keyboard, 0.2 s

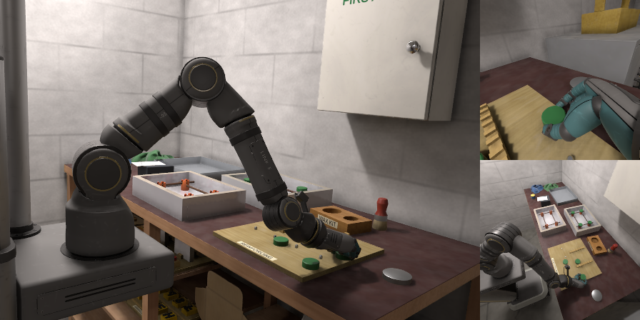R 262 354 902, 33 64 69, 90 0 -44, 20, tips 13 15 105, 12 60 105, 6 37 56. Camera 1199, 1 17 99, 100 -6 0

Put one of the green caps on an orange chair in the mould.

> r18 x15 middle 0 0 -2
